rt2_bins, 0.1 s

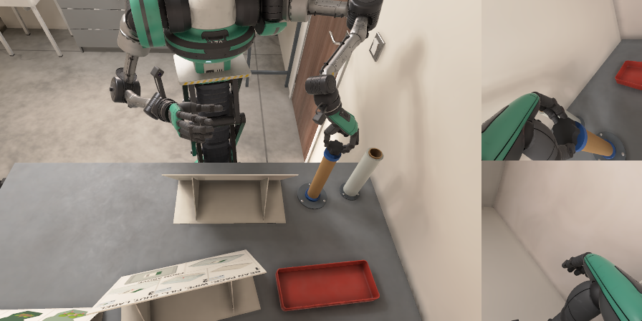R 449 -80 488, 36 93 11, 84 -38 39, 96, tips 15 -12 123, 21 106 124, 4 106 125, -13 107 122, -28 104 102. L 488 297 317, 1 0 -100, -54 -84 0, 37, tips 15 -20 124, 23 -72 125, 5 -72 125, -10 -43 55, -22 -42 51. Base. Camera 956 -162 987, -57 18 -80, 25 97 4

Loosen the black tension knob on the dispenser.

0 128 128 128 128 128 128 0 128 128 128 128 128 128 128 128 128 128 128 128 128 128 128 128 128 128 128 128 172 195 128 128 128 128 128 128 128 128 128 128 128 128 128 128 128 128 128 128
